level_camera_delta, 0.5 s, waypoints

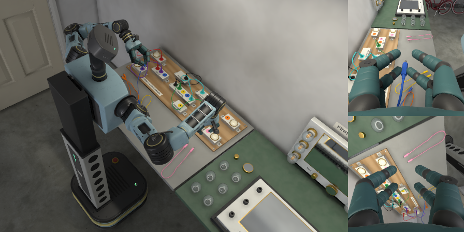R 228 1197 872, -4 99 13, -95 0 -31, 31, tips 19 -24 131, 19 24 131, -19 24 131, -19 -24 131. L -73 1174 1263, 59 51 -63, -73 0 -69, 18, tips 19 18 131, 19 -17 131, -19 -14 131, -19 8 128. Base. Camera 1500, 6 79 61, 100 -7 0

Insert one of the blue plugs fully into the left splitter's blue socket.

R500500500500500500501t500500500i500501500m500500500r500500500 L516375494505484505501t500500500i500499500m500517492r500484491 B500500500
